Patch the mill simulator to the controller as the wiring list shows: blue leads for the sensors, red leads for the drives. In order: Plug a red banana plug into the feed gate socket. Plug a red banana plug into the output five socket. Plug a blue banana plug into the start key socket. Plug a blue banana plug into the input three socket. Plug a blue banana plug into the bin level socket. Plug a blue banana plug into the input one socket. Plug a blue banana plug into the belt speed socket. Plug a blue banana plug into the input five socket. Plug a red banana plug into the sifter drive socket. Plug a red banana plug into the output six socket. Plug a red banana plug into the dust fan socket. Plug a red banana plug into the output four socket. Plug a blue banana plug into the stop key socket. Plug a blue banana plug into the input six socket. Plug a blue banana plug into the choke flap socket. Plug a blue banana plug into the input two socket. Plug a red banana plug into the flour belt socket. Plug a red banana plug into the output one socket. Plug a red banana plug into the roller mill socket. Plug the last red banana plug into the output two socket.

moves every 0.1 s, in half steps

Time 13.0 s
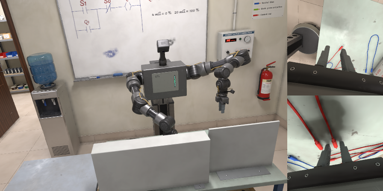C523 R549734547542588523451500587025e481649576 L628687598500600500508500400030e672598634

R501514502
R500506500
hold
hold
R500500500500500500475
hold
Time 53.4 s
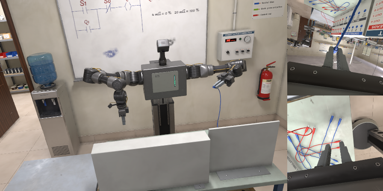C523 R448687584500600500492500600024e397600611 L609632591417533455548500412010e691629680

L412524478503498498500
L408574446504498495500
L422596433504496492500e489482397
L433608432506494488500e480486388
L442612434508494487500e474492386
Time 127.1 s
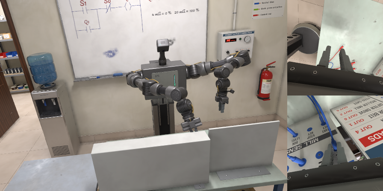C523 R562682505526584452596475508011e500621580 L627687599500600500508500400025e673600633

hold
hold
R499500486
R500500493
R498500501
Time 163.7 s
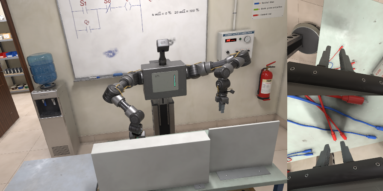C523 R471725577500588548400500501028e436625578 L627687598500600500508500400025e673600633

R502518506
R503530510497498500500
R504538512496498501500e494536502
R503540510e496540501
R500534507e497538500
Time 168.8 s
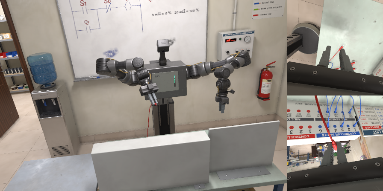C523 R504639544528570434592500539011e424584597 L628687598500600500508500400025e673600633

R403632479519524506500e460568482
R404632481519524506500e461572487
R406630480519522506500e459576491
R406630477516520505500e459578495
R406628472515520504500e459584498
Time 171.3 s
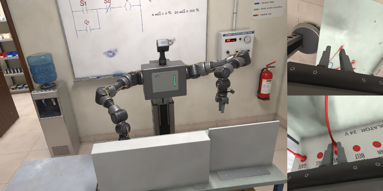C523 R455713505503587451600500506011e419631586 L627687598500600500508500400025e673600633

R502500489
R502500489
R501500487
R501498487
R501498487
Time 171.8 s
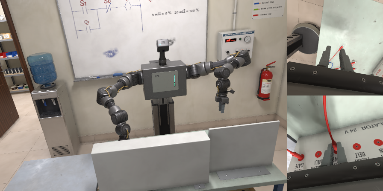C523 R455714502503587451600500506011e421631584 L627687598500600500508500400025e673600633

R502500486
R501500484
R500500483
R501500482
R501500477
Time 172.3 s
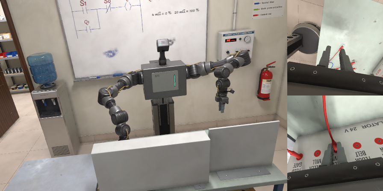C523 R455713501503588452600500506011e423631583 L627687599500600500508500400025e673600633

R501500477
hold
hold
R501500487
R501500494
R500500500
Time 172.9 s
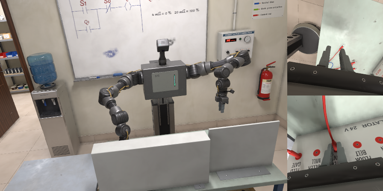C523 R455714500503588452600500506011e424632583 L627687598500600500508500400025e673600633

R500498503
hold
R501498502
hold
hold
R501498502500500500513
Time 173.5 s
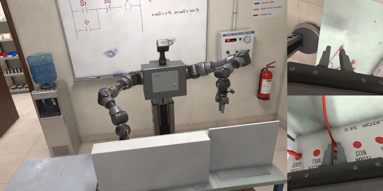C523 R455714500503587451600500506011e423632583 L627687598500600500508500400025e673600633

hold
hold
hold
hold
hold
R499488513500498500504
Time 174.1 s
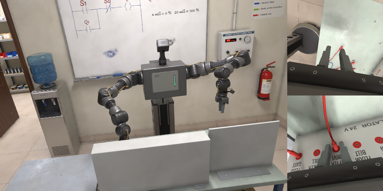C523 R455713500503587451600500506024e423632583 L627687598500600500508500400025e673600633

R500464537500496500500
R502434563500486500500e443454534
R510410585500468500500e428440550
R533408590500452500500e437442549
R571420584500442500500e458450538
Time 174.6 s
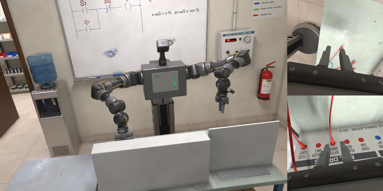C523 R457698515512587451597500524028e410621592 L627687598500600500508500400025e673600633

R603454581502434499500
R620492586502430499500
R624520592502428499500
R623532594502426499500e525512480
R629534589502424499500
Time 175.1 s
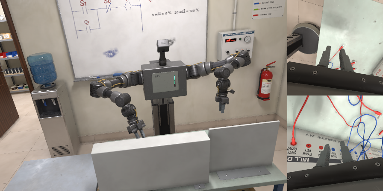C523 R485695536536587466569500573028e410619592 L627687598500600500508500400025e673600633

R634534578501426502500
R636542567501428502500
R631554558501428502500e594526446
R618574553503432500500e599538450
R597592548502438499500e597550459
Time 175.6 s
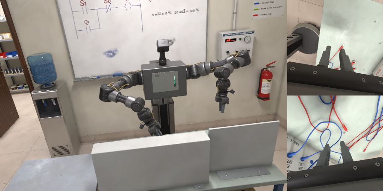C523 R516707552548588493514500599028e430625580 L628687598500600500508500400025e673600633

R572596541500448500500
R550588535500458500500
R530562525500472500500
R513530511
hold
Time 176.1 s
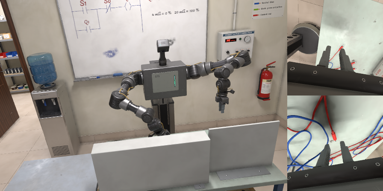C523 R528725559547588509483499598028e444636576 L628687598500600500508500400025e673600633

hold
R498500501
R500502500500500500493
R503508500
R504516502
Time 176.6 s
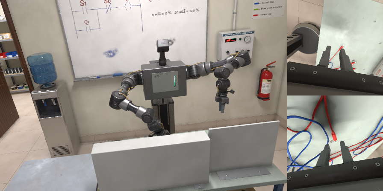C523 R528725559547588509483499599024e444636576 L627687598500600500508500400025e673600633

R506530505500502500500
R509540506
R508540504499502498500
R507534502
R501522502
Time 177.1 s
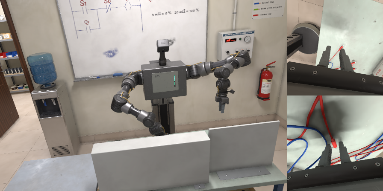C523 R530734560548587508484500599021e446643576 L627687598500600500508500400025e673600633

R501512502
hold
R500504500
R498504501501500502479
hold
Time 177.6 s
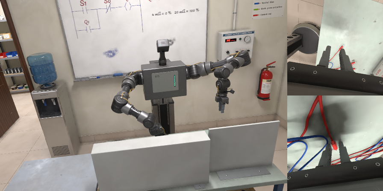C523 R530735560548587507484500599013e446644576 L627687598500600500508500400025e673600633

hold
hold
hold
hold
R490470500e492472499
R476436495501504502500e472446503
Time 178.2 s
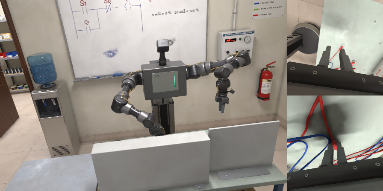C523 R530734560548588508484500599010e446642576 L627687598500600500508500400025e673600633

R451406481500520500500
R426402473500534500500
R402404465500546500500
R391410459500550500500
R385420455501554502500e407448548
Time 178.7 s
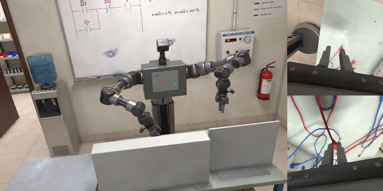C523 R511711553548588493513500599010e425628582 L627687598500600500508500400025e673599633

R383426452501556502500e416450551
R383430449501558502500e424456553
R382432447500560500500e430464553
R380434444500562500500e442468550
R376434442500562500500e453466547
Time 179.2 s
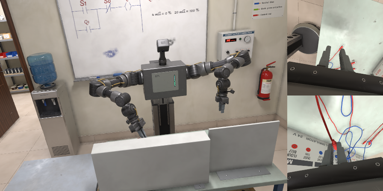C523 R482694541539588472559500581010e407618595 L627687598500600500508500400025e673600633

R378438441500562500500
R376440442498562501500
R374442443498560501500
R371448445498558501500
R365460447498556501500e484484522
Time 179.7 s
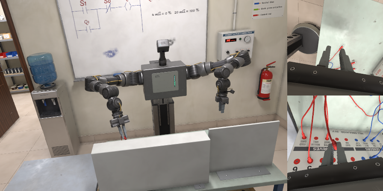C523 R451679527520587456591499541010e398612604 L627687598500600500508500400025e673600633

R365476450498552501500e487490517
R377502444498546501500e498500501
R402526433498538501500
R440534425498524501500
R474530427
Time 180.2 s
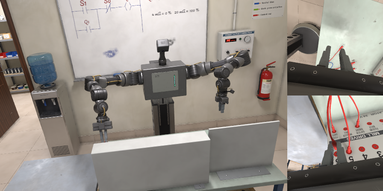C523 R424680512504587451600499506010e400613603 L627687598500600500508500400025e673600633

R497516452
hold
hold
hold
hold
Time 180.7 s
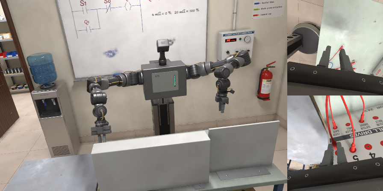C523 R424681506503587450600500506010e403614599 L627687598500600500508500400025e673600633

hold
hold
R502502499
R502502499
hold
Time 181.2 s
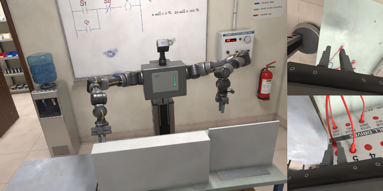C523 R424682506503587451600500506010e404615598 L627687598500600500508500400025e673600633

hold
hold
hold
R499498498
R500498493
R500498490498500501500
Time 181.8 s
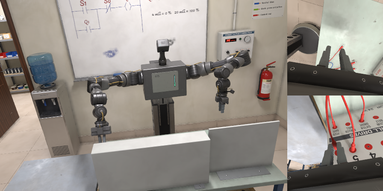C523 R424682505503587451600500506010e404615598 L627687598500600500508500400025e673600633

R501498487
R501498487
R502498489
R502500489
R502500489
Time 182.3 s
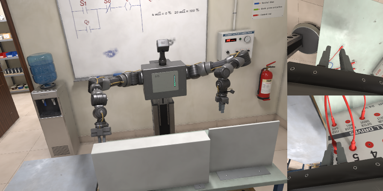C523 R424682502503587450600500506010e406615596 L627687598500600500508500400025e673600633

R499500488
R500500490
R500500490
R501500487
R501500484
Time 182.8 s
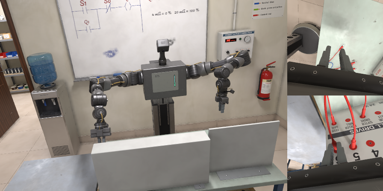C523 R424682500503587450600500506010e409615594 L627687598500600500508500400025e673600633

R501500482
R501500484
R500498480497500500500
R501498477
R503498473
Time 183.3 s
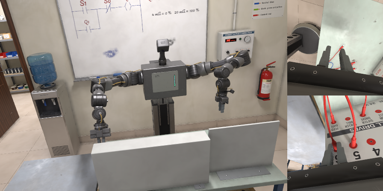C523 R424682498503587451600500507010e412615592 L627687598500600500508500400025e673600633

hold
L500502497
hold
hold
R501500492
R503500500
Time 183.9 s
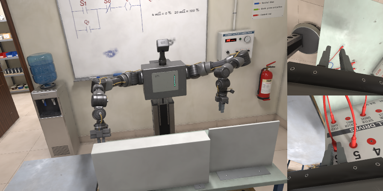C523 R424682498503587452600500506010e412615591 L627687599500600500508500400025e673600633

R500500503
hold
hold
hold
hold
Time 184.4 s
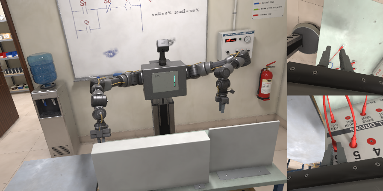C523 R424682498503586450600500506010e410615593 L628687598500600500508500400025e674600633

R503500500500498500514
hold
hold
hold
hold
